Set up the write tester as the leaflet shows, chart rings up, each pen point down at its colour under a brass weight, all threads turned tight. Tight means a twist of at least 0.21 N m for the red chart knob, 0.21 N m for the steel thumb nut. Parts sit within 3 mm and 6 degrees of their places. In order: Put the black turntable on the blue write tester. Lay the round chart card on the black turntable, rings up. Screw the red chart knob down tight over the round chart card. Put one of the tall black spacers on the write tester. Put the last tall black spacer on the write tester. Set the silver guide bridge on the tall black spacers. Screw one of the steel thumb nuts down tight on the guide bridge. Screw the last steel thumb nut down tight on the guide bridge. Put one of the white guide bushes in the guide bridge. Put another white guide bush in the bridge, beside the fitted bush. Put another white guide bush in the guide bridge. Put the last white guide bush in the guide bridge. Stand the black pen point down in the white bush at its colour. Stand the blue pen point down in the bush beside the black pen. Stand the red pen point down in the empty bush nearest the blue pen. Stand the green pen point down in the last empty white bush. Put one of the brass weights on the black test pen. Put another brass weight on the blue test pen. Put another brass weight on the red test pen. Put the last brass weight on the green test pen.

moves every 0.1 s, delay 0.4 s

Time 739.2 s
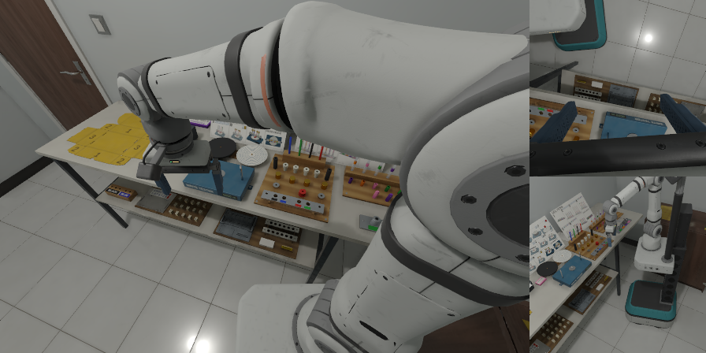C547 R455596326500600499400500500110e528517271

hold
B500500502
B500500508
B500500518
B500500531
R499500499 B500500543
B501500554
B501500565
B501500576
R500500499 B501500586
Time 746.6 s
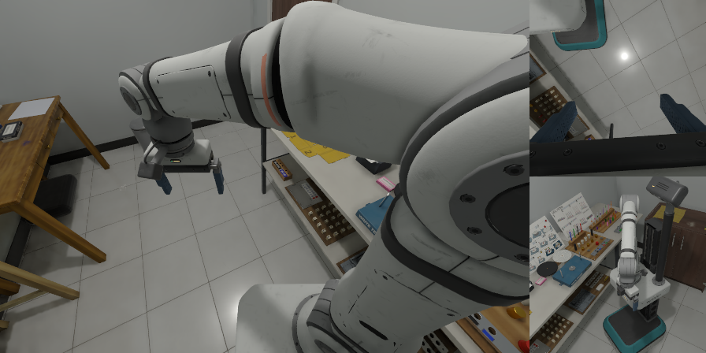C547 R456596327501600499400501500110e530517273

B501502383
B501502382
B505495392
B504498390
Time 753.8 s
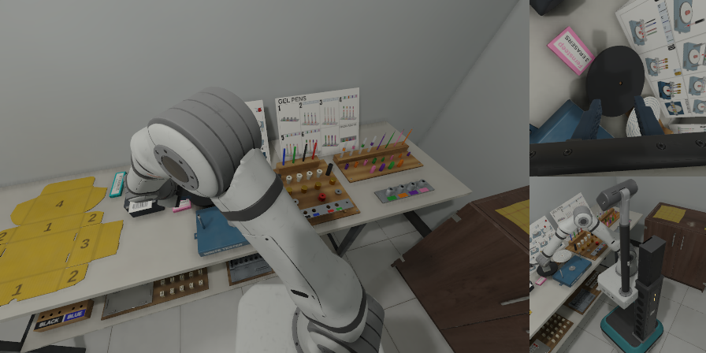C547 R429654368516580557521440578042e478541300

hold
hold
R502506502
R503512505
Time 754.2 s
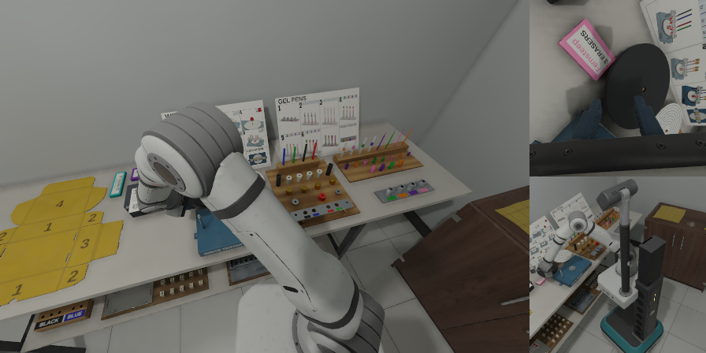C547 R429663368515582555522443579042e474545303

R504517508
R503516510
R503515509
R502512507500499500500
R501507504
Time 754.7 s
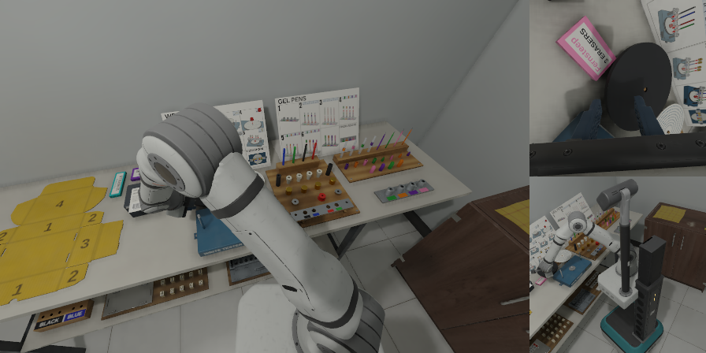C547 R430666370515582555522443579042e473547305

hold
hold
R500499500500500500460
R501499500500500500460
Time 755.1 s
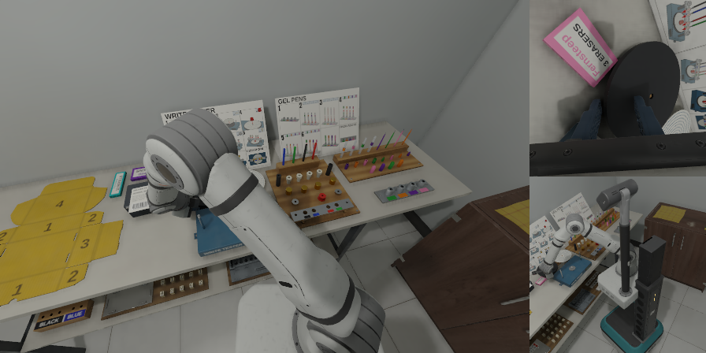C547 R431672373515582555522443579042e472550308

R501500500500500500460
R500501500500500500464
R500503500
hold
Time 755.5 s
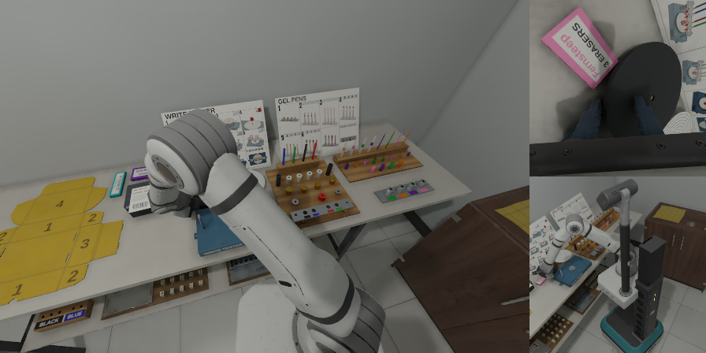C547 R431672373515582555522443579036e472550309

hold
hold
hold
hold
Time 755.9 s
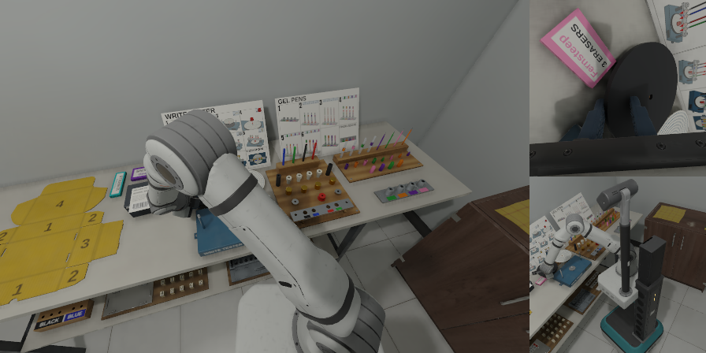C547 R431671374515581557521441578031e471550308

R501502499500500500500
R500500499503500499500
R500498498504500498500
R500497498505500498500
R501496498506500498500
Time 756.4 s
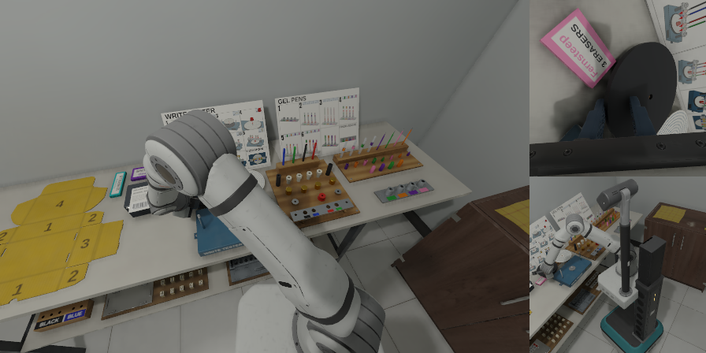C547 R431671374515580558521440577031e471550308

R501495499505500499500
R500493500504501499500
R500490501504501499500
R501487502504500499500
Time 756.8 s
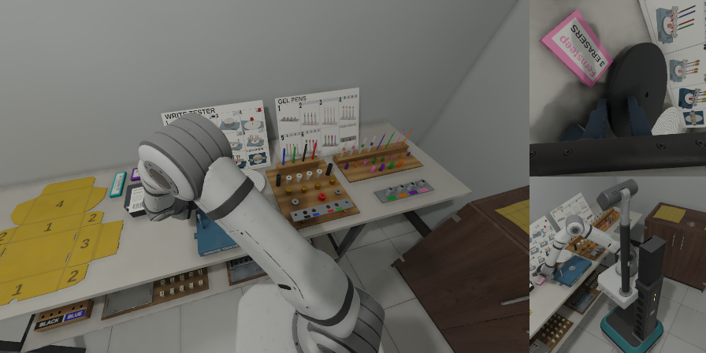C547 R431668373518573566519432570022e469551305

R502484504503500499500
R503482507503500499500
R503480509503500499500
R503474507502500500500
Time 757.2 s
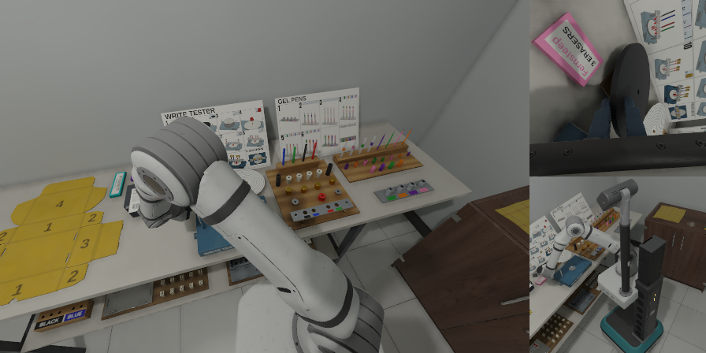C547 R431664373520566573517425563015e469550303

R504468502502500500500
R512462489503502498500
R520459476506503495500
R528460464508504493500
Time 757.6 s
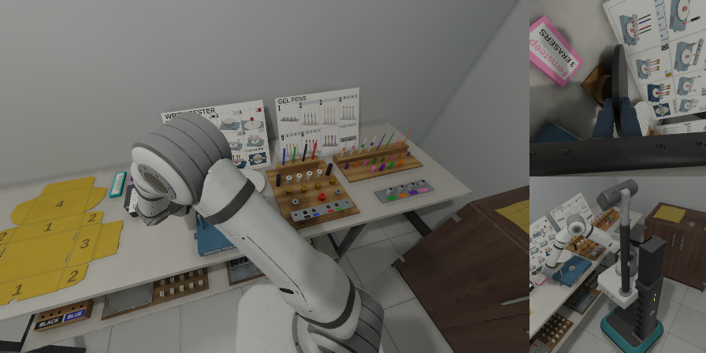C547 R432656377521561577516421559008e472546302

R532467457510503493500
R535479452512501494500
R537492450514499495500
R536503452515498496500
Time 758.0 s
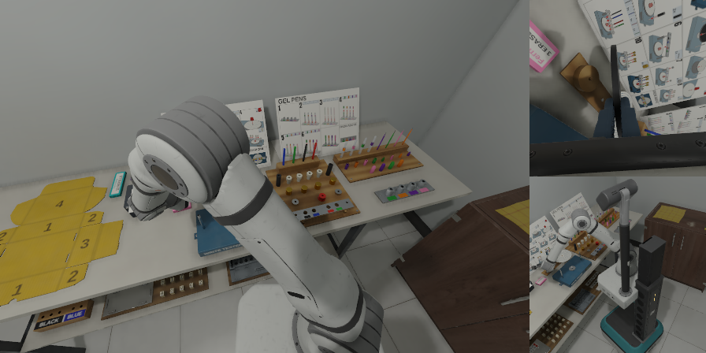C547 R438640370525555579514417553008e480537294

R532512455515498496500
R525522464513496497500
R518529473512494498500
R513536481511493500500
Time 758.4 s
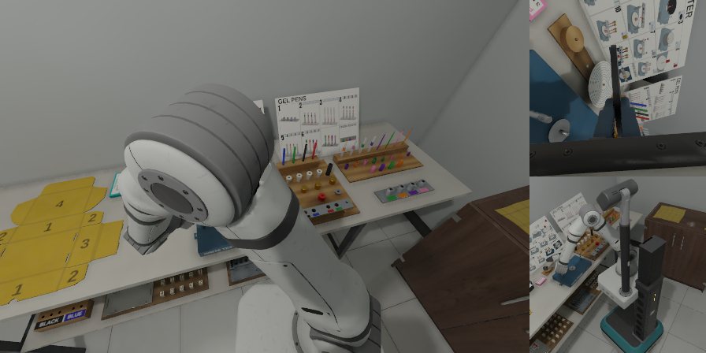C547 R453633351530538587507408538008e483532283

R509538485511493500500
R506532489509494500500
R505524493507496500500
R503512496
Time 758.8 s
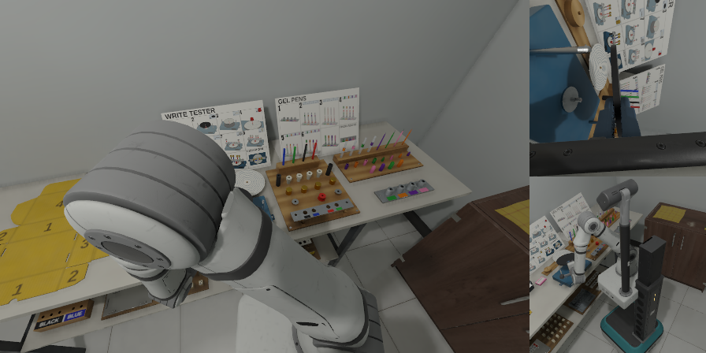C547 R462643337524521595502402521008e468542277

R501504499501499500500
hold
hold
hold
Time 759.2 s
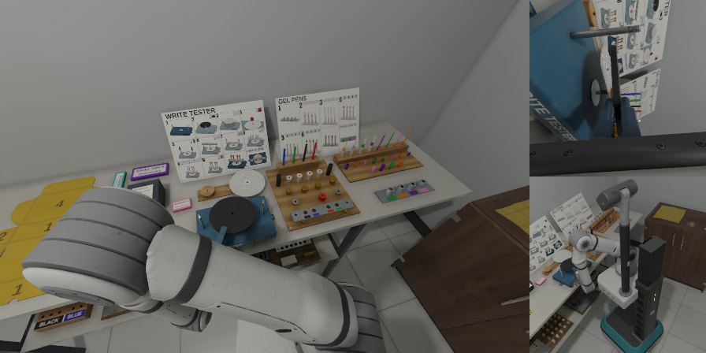C547 R465655333517509598502400509008e455556275

hold
hold
R500504500502500499500
R500508501504500499500
